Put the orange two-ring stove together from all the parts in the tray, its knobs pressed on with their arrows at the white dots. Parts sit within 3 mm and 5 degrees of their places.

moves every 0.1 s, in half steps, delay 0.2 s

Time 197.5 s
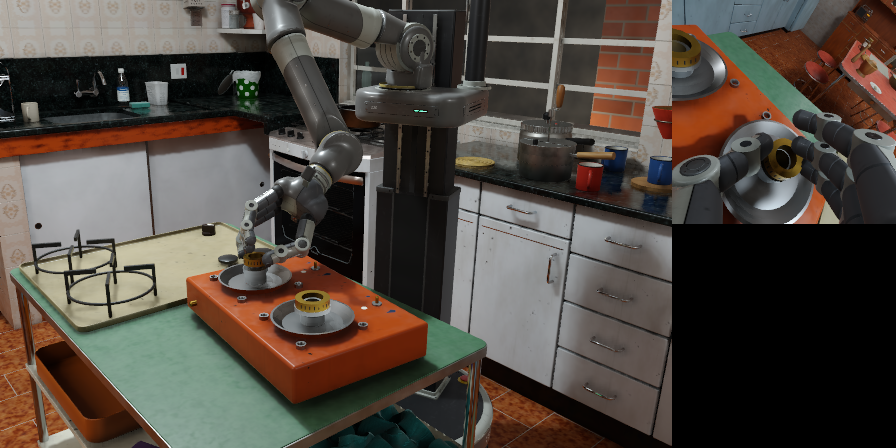C518 R466602522450551431415456530019t500476675i530517676m500518676r470528679e467490623

hold
hold
Rt500507498r500486496
hold
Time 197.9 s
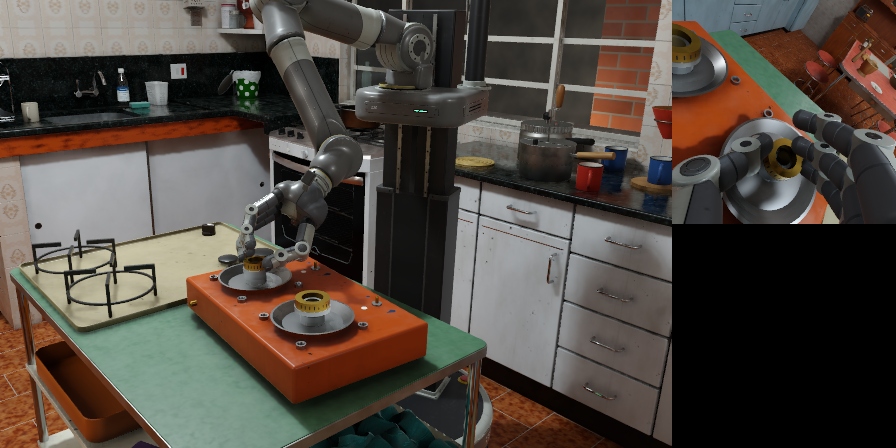C518 R466603522450551431415456530019t500476675i530517676m500518676r470528679e467491622

Rt500506498r500490497
Rt500502499r500497499
Rt500499500i500501500m500501500r500501500
Rt500498500i500502500m500502500r500502500
Rt500497500i500504500m500504500r500503500
Rt500496500i500505500m500505500r500504500
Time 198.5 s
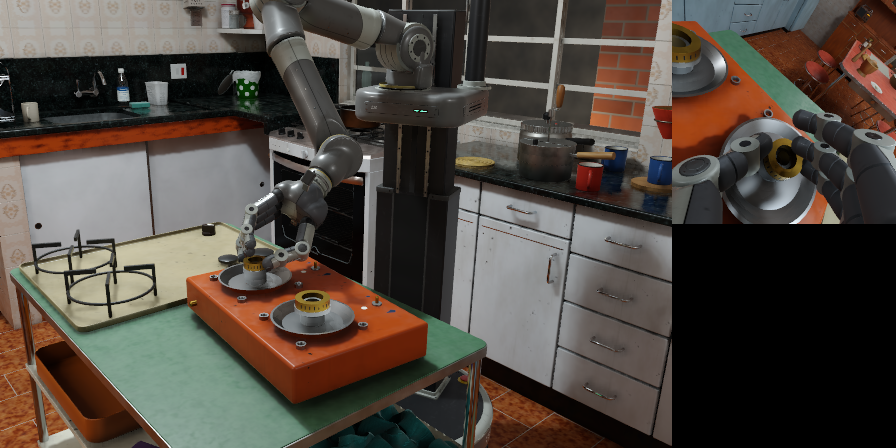C518 R466603522450551431415456530020t500475675i530518676m500518676r470530679e467491622

Rt500490500i500512501m500511501r500507499
Rt500492500i500512501m500511501r500503499
Ri500510501m500509501r500500499
Rm500505501
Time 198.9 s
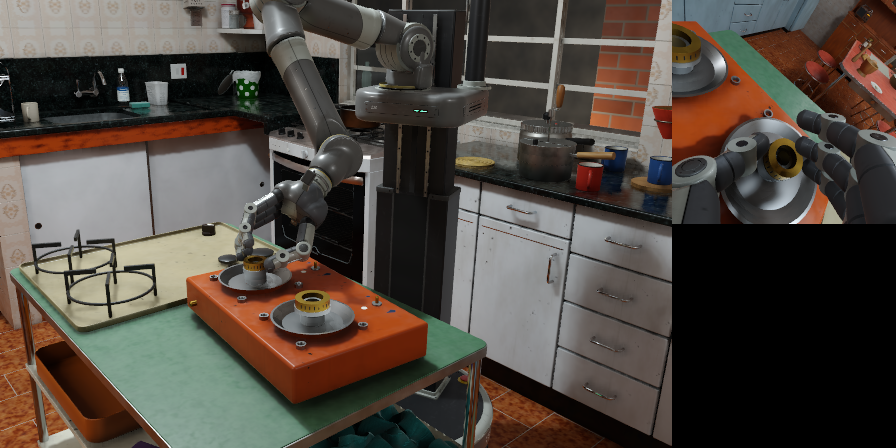C518 R466603522450551431415456530034t500469675i530526677m500526677r470535679e467491622

R500496500i500503501
R500480500
R500464500t500499501
R500454500m500501500e505466513
